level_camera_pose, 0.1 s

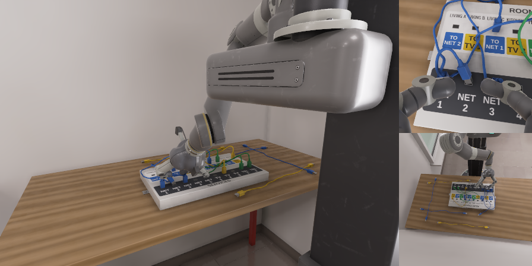R -92 318 727, -42 70 57, 84 6 54, 32, tips 0 -25 158, 30 118 163, 0 30 163, -30 122 160. Base. Camera 404, 0 23 97, 100 1 0
R477580432458570557584506554032t500500500i500500500m500500500r500500500 B500500500

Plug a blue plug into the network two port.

R478574430457570557584507554036i500507494m500505501r500504496
